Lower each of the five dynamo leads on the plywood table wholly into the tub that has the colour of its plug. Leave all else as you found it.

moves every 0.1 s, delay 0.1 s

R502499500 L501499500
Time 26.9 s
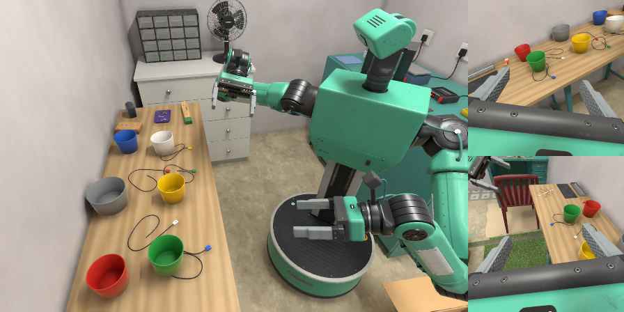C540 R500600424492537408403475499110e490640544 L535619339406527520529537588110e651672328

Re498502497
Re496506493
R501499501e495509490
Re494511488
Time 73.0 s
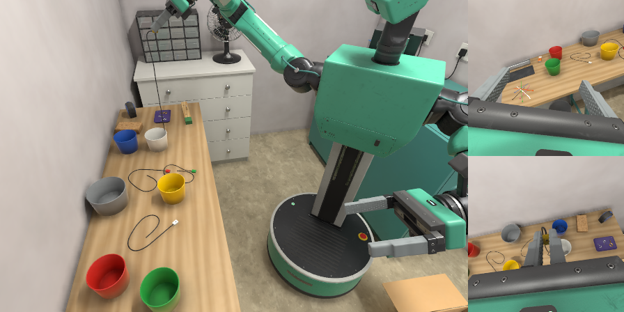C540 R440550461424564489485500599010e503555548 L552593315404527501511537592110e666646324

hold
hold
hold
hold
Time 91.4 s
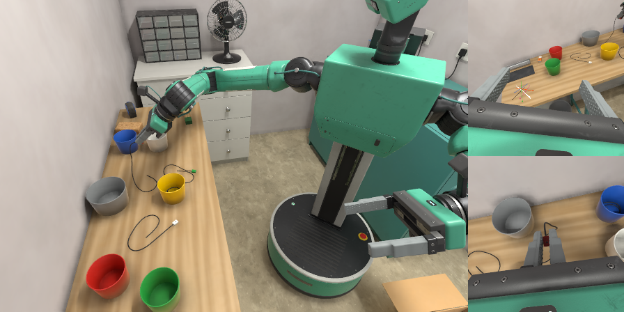C540 R420624421428569488483500599011e472617515 L552593314404527501511537592110e667646324

R485448489499490502500
R489447491499490502500
R494450495499490502500
R499453497499491502500
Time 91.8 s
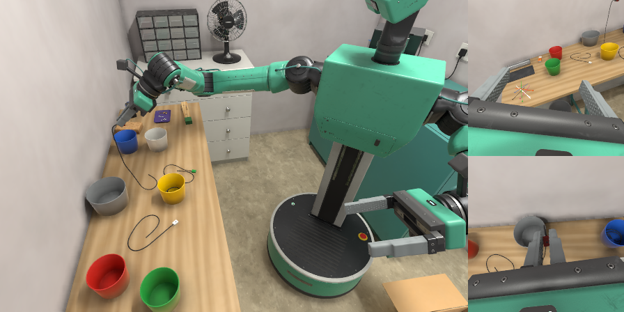C540 R412603416430567477469500595011e469615506 L552593315404527501511537592110e667646324

R501459500499494502500
R501466500499498502500
R501476500
R502481500500500502500
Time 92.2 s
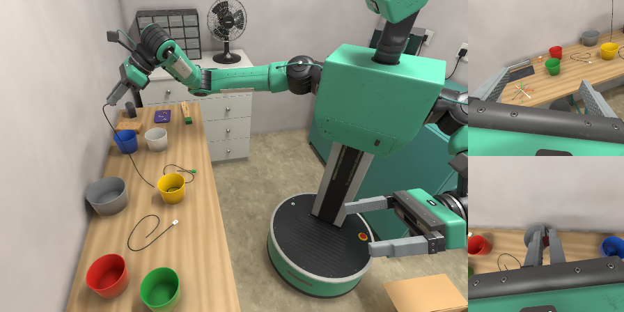C540 R412586416431565470460501592011e467611500 L552593315404527501511537592110e667646324

R502481501
R502475501
R502463500e495483481
R502452500e494471477
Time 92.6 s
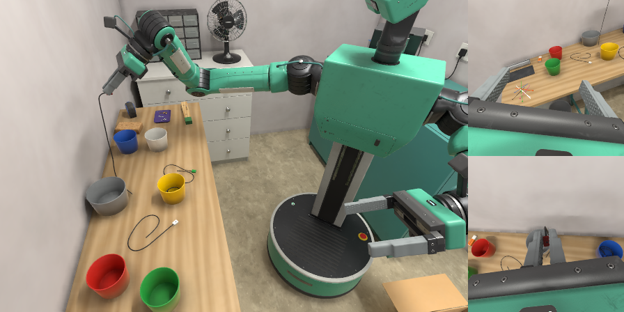C540 R412577416430564469460500592011e466608496 L552593315404527501511537592110e667646324

R502447500e495463481
R502447500e498460486 Le499500500
R501458501e499467488
R502473501e500481491
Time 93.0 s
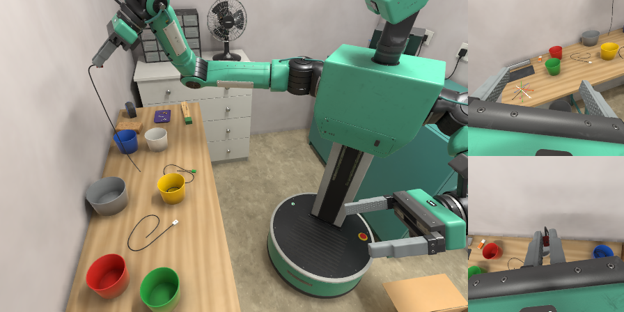C540 R412557415430565470460500592011e464594488 L552593314404527501511537592110e667646324

R501487501e500489495
R501495501
hold
hold
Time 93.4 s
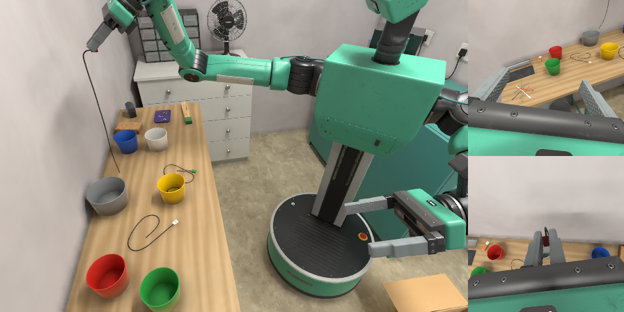C540 R412550415430564469460500592011e464588487 L552593314404527501512537592110e667646324

hold
R502498500500501500500
hold
hold
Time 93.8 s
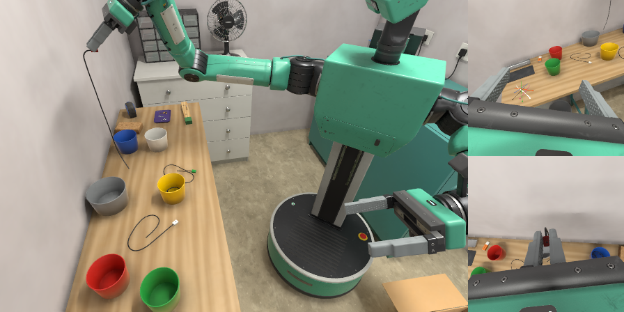C540 R412550416430564469460500592011e464588487 L552593315404527501512537592110e667646324

hold
hold
hold
hold
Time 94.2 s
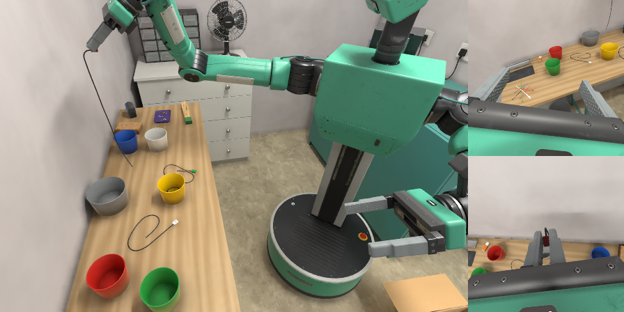C540 R412550416430564470461500592011e464588487 L552593314404527501511537592110e667646324

hold
hold
hold
hold
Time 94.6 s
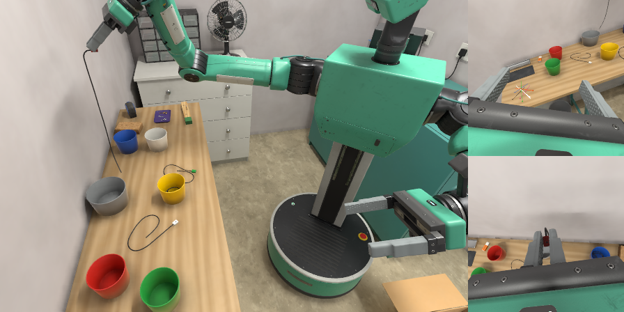C540 R412550416430564470461500592011e464588487 L552593314404527501511537592110e667646324

hold
hold
hold
hold
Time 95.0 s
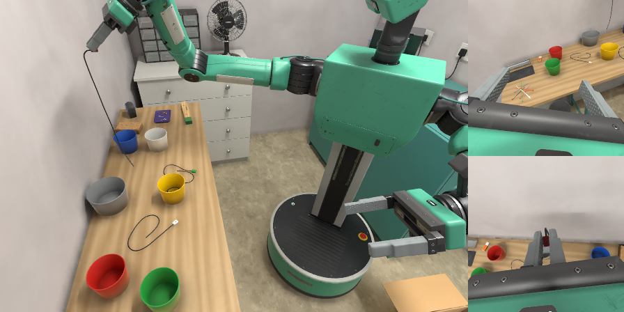C540 R412550416430564470461500592011e464588487 L552593314404527501511537592110e667646324

R502499497501499499500
R502499492501498497500
R502499486502498496500e500490486
R503499482502498496500e501488488
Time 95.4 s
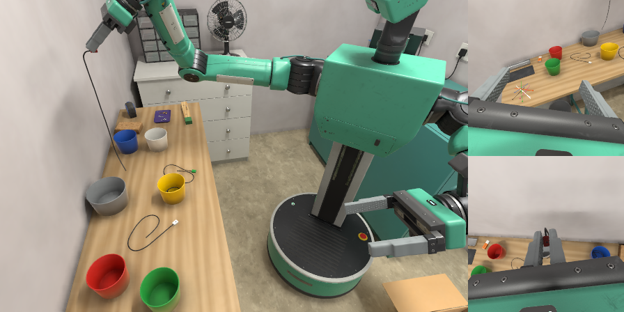C540 R412550414431566470460500591011e464588485 L552593315404527501511537592110e667646324

R503498478501497497500
R503498474501496498500
R504499468501495499500
R504499464500494500500
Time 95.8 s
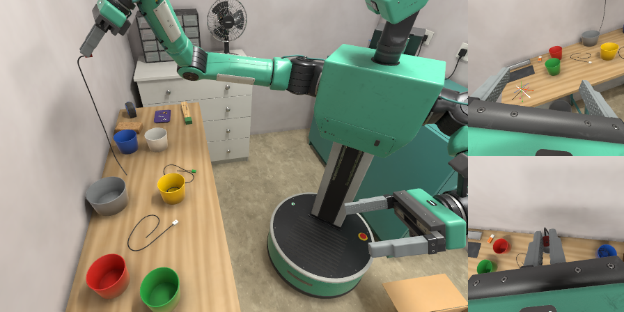C540 R412550405436570468456500590011e464583478 L552593315404527501511537592110e667646324

R504498460499493500500
R504498456499493500500
R505499453500493501500
R505499453500493501500
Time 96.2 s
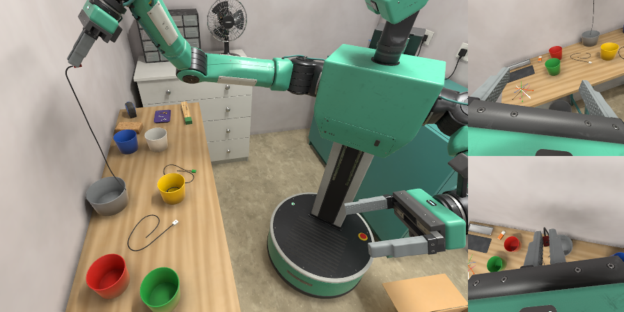C540 R413550390440571463448501586011e466581466 L552593314404527501511537592110e667646324

R504498453500493501500
R504498454499493501500
R504499455499492501500
R504499455500492500500
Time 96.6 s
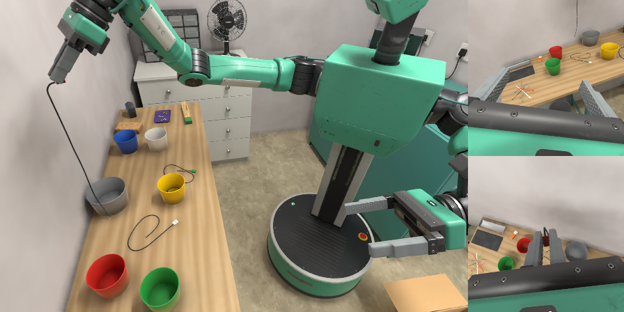C540 R414550367444571457439500579011e469577452 L552593314404527501511537592110e667646324

R504499458500493500500
R504498461500494501500
R503499468499495501500
R503498473499496501500
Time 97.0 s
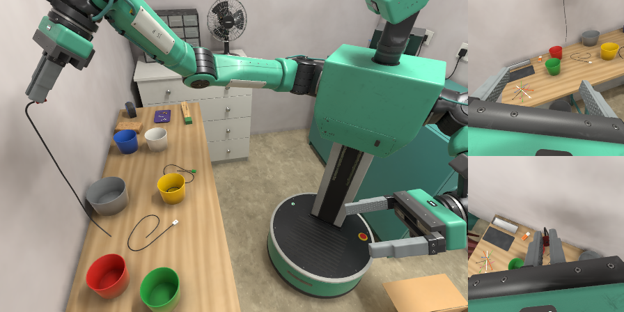C540 R415550351449571452432500573011e475572439 L552593314404527501511537592110e667646324

R502498478500497501500
R502500481500497500500
R506508483501498499500
R510519484502498498500
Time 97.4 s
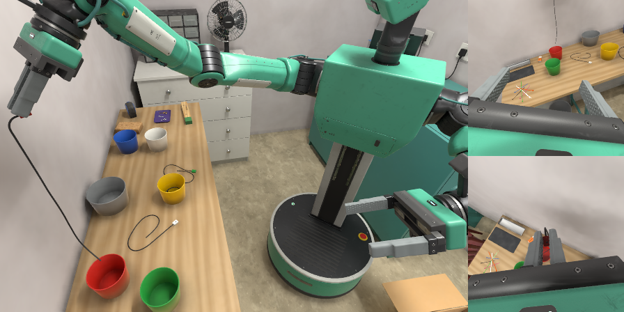C540 R415551338452571448427500568011e481567430 L552593314404527501511537592110e667646324

R508533487503499497500
R505540489503500497500
R504538486503500497500
R506533483503500497500
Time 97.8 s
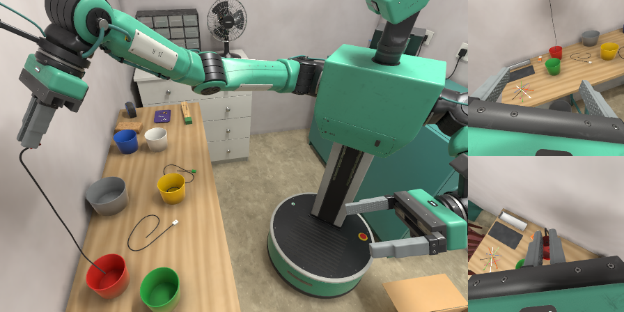C540 R418563331455574451426500567011e482572427 L552593314404527501511537592110e667646324

R512530491503500497500
R516534502504500497500
R517535506503500497500
R518536501503500496500
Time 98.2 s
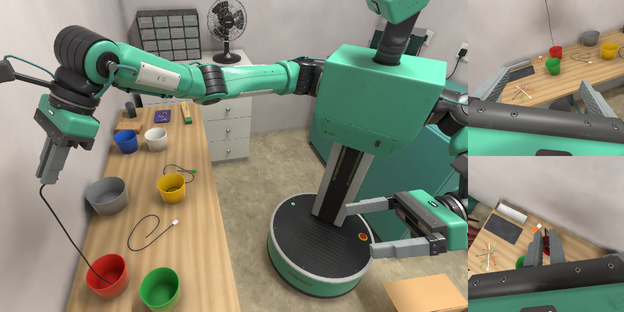C540 R421576327458578454426500567011e481580425 L552593314404527501511537592110e667646324

R514535492503499496500e504521491
R508535486504499497500
R502536487504500497500
R498535491503501498500
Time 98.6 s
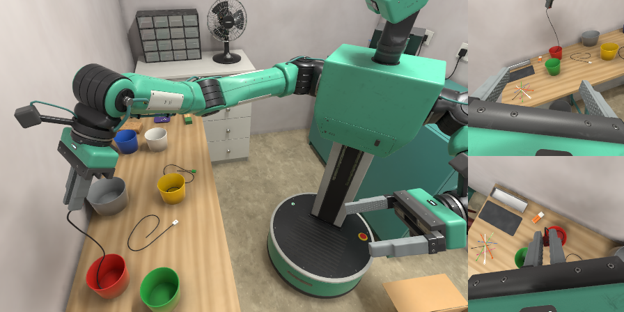C540 R427593324463583458426500567011e481589424 L552593314404527501511537592110e667646324

R495535496502500498500
R496535500503500497500
R498536505
R501535507502500499500
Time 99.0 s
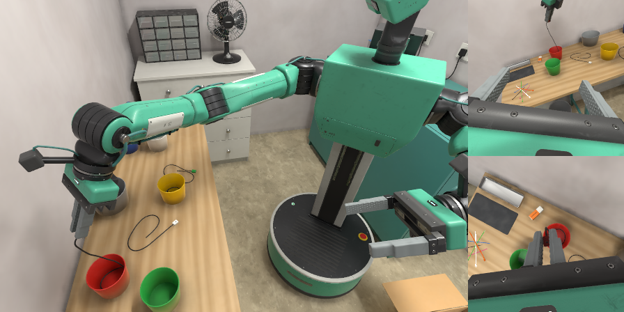C540 R425609321466586462426500567011e483593421 L552593314404527501511537592110e667646324

R502536509
R505533508501500498500
R509531505501500498500
R511529500501499498500
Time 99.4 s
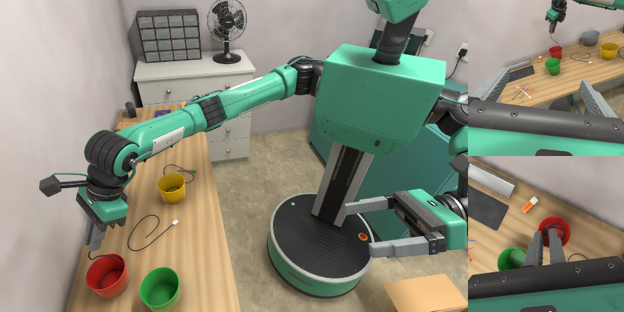C540 R425622323467587464426500567011e480603425 L552593314404527501511537592110e667646324

R507528493502500499500
R499528489502500499500
R488527491501500499500
R479525498501500499500
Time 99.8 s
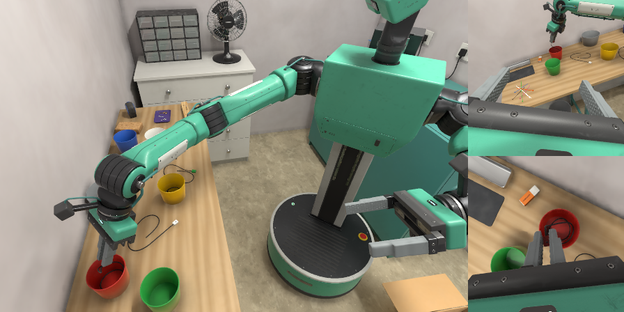C540 R428637321470589466426500567011e482607423 L552593314404527501511537592110e667646324

R484515502
R495504502
hold
hold
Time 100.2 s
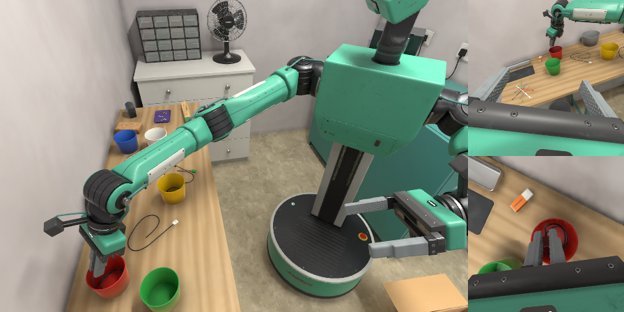C540 R421645320471590467426500567011e486606418 L552593314404527501511537592110e667646324

R501499502
hold
R502504503
R502512507501500499500
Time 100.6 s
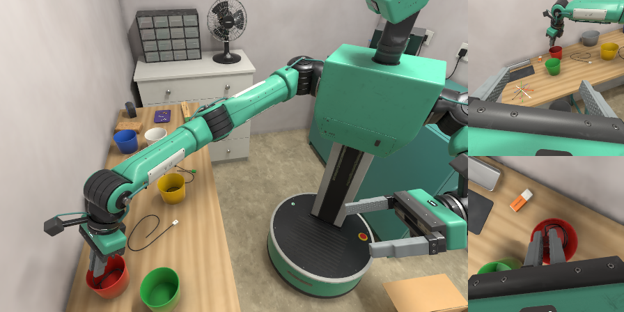C540 R421645320471590467426500567011e486606418 L552593314404527501511537592110e667646324

R502523509502500498500
R501530508502500497500
R501532506502500498500
R502528505503500498500
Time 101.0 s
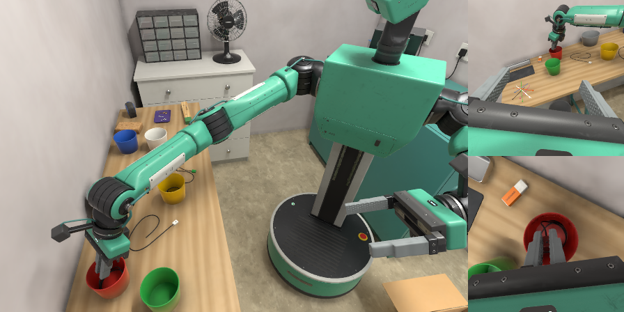C540 R421653322473591469426500567011e486610419 L552593314404527501511537592110e667646324

R503519503
R502510502
R502505503
hold
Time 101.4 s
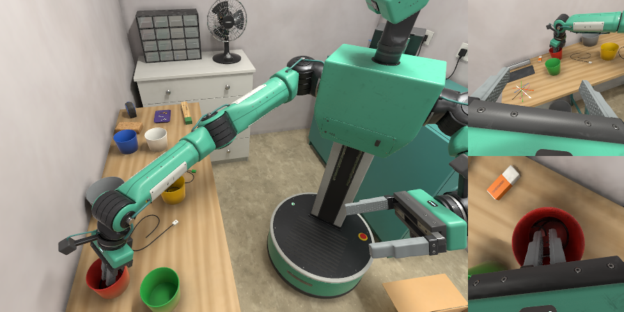C540 R421663323475593472426500567011e489612416 L552593314404527501511537592110e667646324

hold
hold
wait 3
R502499503
hold
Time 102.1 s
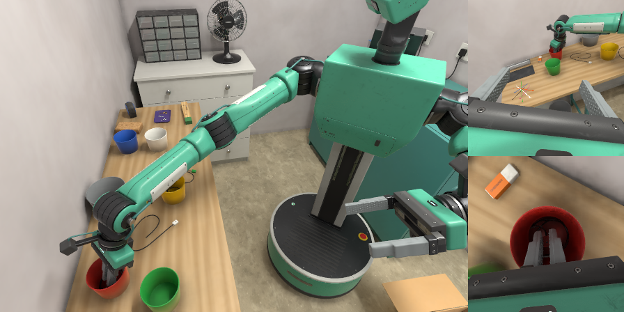C540 R421664323475593472426500567011e488612416 L552593314404527501511537592110e667646324

hold
hold
R502499502500500500510
R502498502500500500508
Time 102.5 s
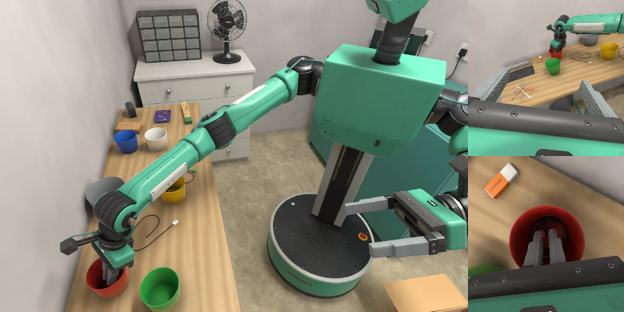C540 R422664323475593472426500567011e488613417 L552593314404527501511537592110e667646324

R502498502
hold
hold
hold
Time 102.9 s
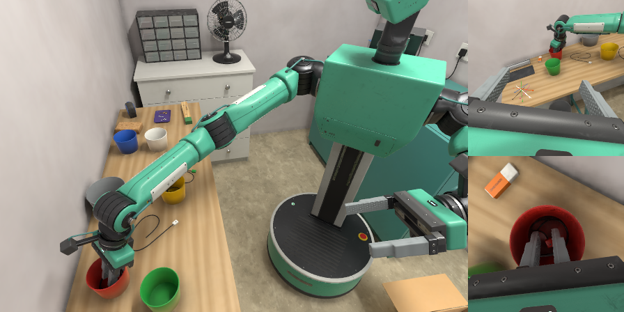C540 R422664323475593472426500567019e488613417 L552593314404527501511537592110e667646324

hold
hold
R502493502
R503486503499500501500
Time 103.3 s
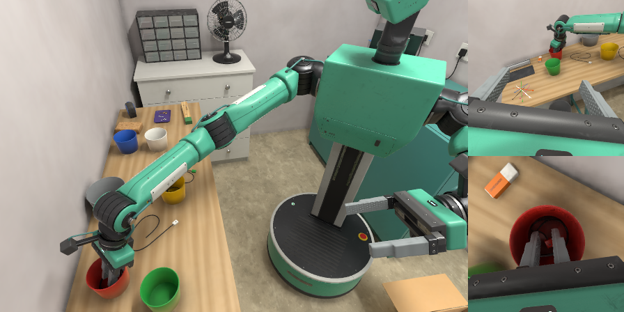C540 R422664323475593472426500567019e488613417 L552593314404527501511537592110e667646324

R504474504498500502500
R506465506497500502510e488500514
R512457505496499503500e488502519
R521459503494497505500
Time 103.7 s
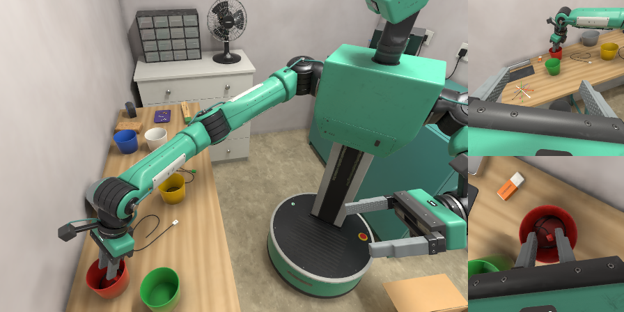C540 R423652325472591469426500567029e484613423 L552593314404527501512537592110e667646324

R533474499491494507500
R544492497490492507500
R546504496490492507500
R541507495491492506500
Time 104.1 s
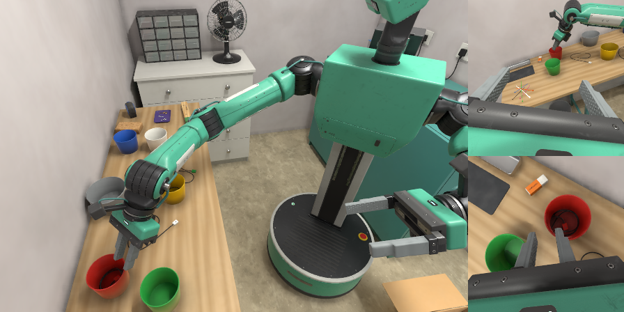C540 R438643324466583455420500560029e477619435 L552593314404527501512537592110e667646324

R530506496493494504500
R519504497496496502500
R509501499498498501500
hold
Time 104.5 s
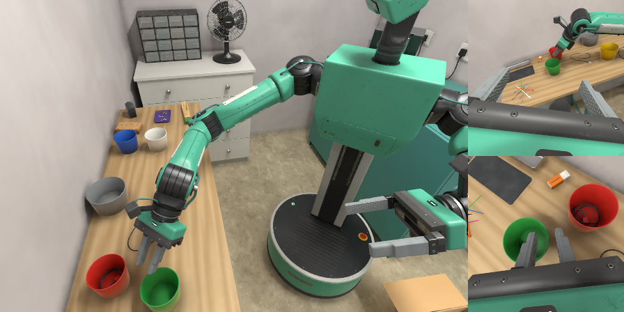C540 R448645323465577446416500555029e476626442 L552593314404527501512537592110e667646324

hold
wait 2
R500499500
R499499499
hold
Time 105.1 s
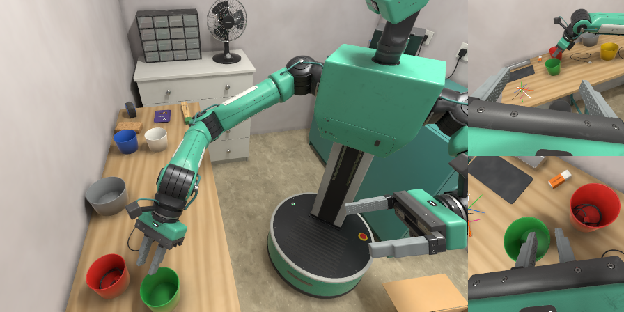C540 R449645323465576446416500554029e476627442 L552593314404527501511537592110e667646324

hold
hold
R499504499
R496510496
R496518495
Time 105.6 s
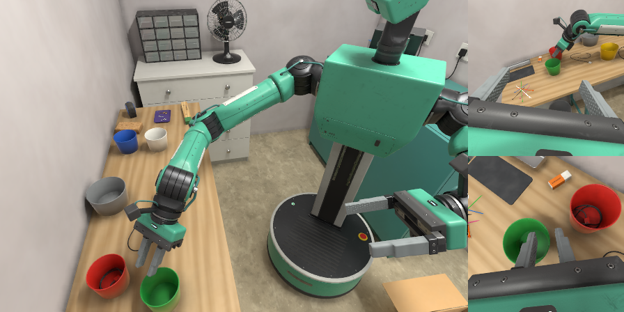C540 R448647322465577446416500554029e477627442 L552593314404527501511537592110e667646324

R497522497
R499520499
R500515500
R501508501
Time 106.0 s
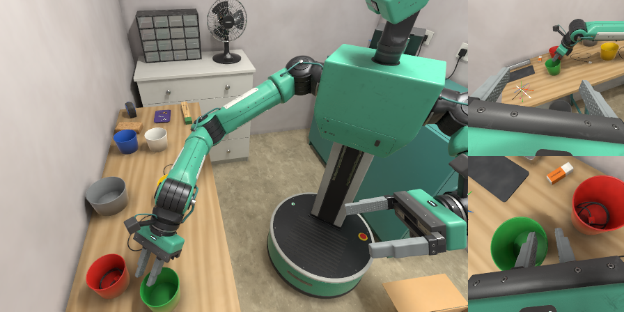C540 R446655320465577446416500554029e478630441 L552593314404527501511537592110e667646324

hold
hold
R501498500500500501471
hold
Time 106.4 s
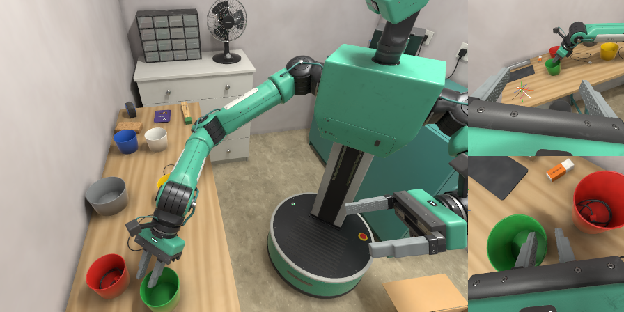C540 R446657320465576446416500554029e478631441 L552593314404527501511537592110e667646324

R501499501500500500500
hold
hold
hold
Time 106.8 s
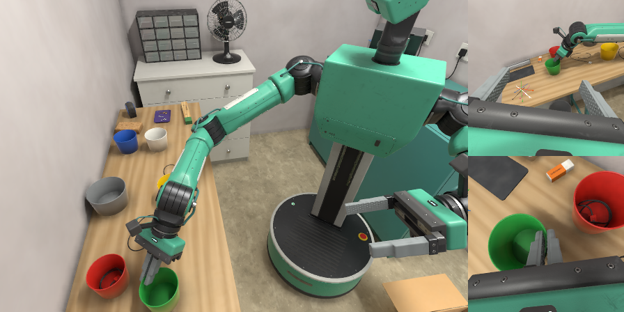C540 R446657320465576446416500554005e479631441 L552593314404527501511537592110e667646324

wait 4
R501494501
R501488503
R500485511
R500485520
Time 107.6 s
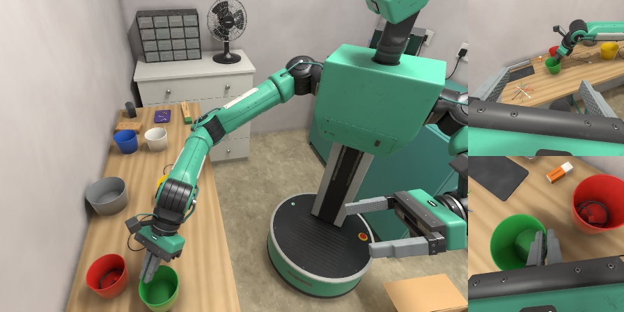C540 R446655320465576446416500554005e478630441 L552593314404527501511537592110e667646324

R500490530
R499495536
R499499538
R499501535
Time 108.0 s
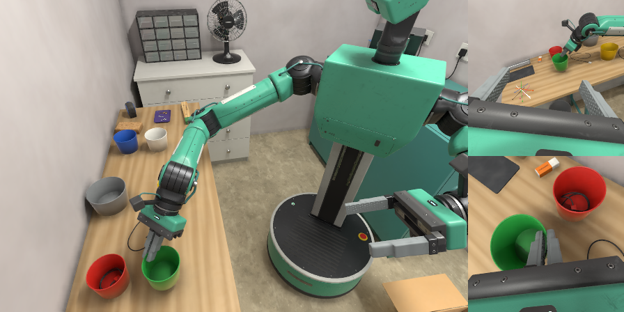C540 R446651334465576446416500554005e474630452 L552593314404527501512537592110e667646324

R500506526
R500511515
R501513507
R501511502
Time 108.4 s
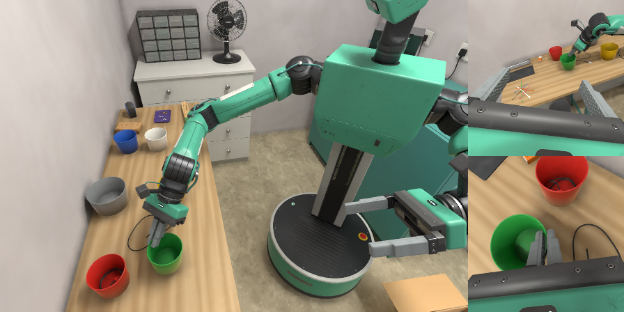C540 R446655343465576446416500554005e472631464 L552593314404527501511537592110e667646324

hold
R501503501
hold
hold
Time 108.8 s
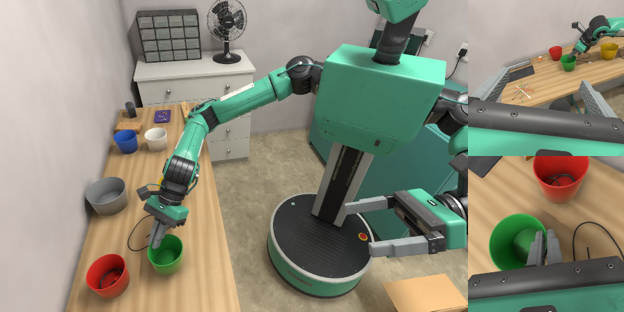C540 R446656343465576445416500554005e472632465 L552593314404527501512537592110e667646324

R501501500501500500517
hold
hold
hold
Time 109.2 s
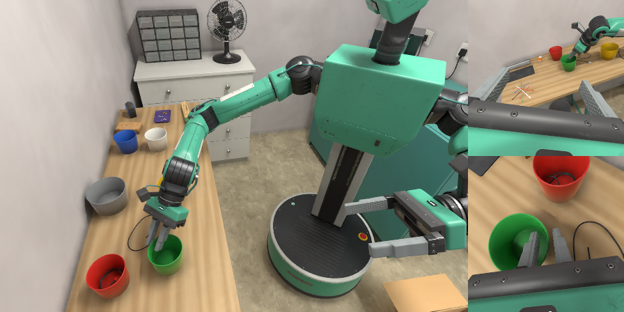C540 R446657343465577446416500554022e472632464 L552593314404527501511537592110e667646324

hold
R502494502
R502488502
R502478503
R503473504
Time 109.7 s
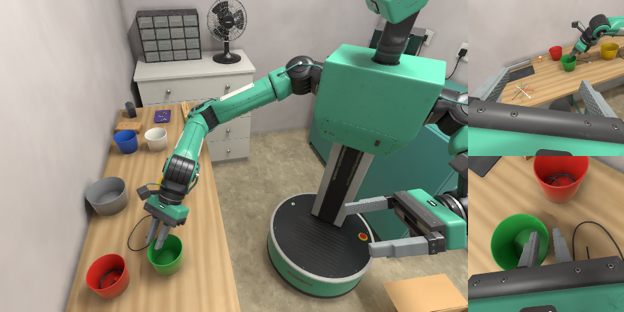C540 R446655344465577446416500554022e472631464 L552593314404527501511537592110e667646324

R503475504
R503483503
R502492502
hold
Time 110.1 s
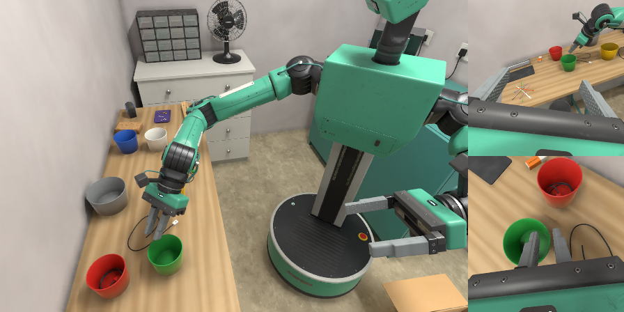C540 R447646345465577446416500554022e471628464 L552593314404527501511537592110e667646324

hold
R502498506499502501507
R504498513499505501500
R507499525499509501500
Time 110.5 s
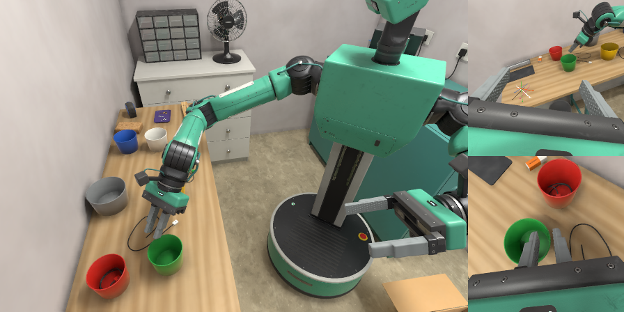C540 R447645346464576446417500555025e470628465 L552593314404527501511537592110e667646324

R510499536500513501500
R512499544500516501500
R513499549499518501500
R513499550499518501500
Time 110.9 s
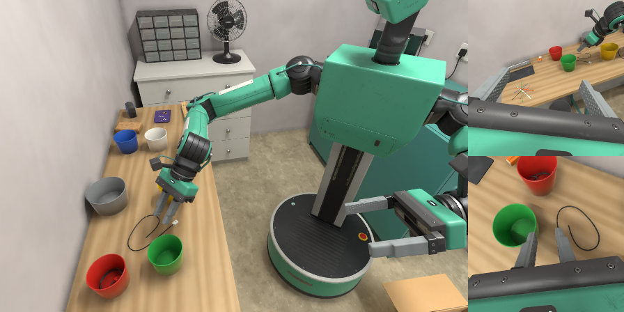C540 R451645360454575453428499569029e470629475 L552593314404527501512537592110e667646324

R514499551499518501500
R514499551500519501500
R514499551500519501500
R514499551500519501500
